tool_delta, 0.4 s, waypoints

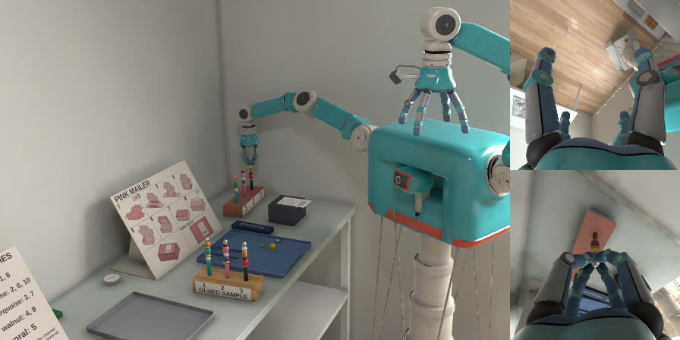R -50 722 2311, 0 100 0, 73 0 -69, 8, tips 0 -10 123, 11 0 123, 0 11 123, -10 0 123. L 377 314 1231, -1 100 0, -75 -1 67, 126, tips 0 73 123, 73 0 123, 0 -73 123, -73 0 123. Base. Camera 1713, -1 31 95, 100 4 0

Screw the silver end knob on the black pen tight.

R500500500501500611492t500508495i487500493m500487493r513500493 L500500500500499501500 B499500499
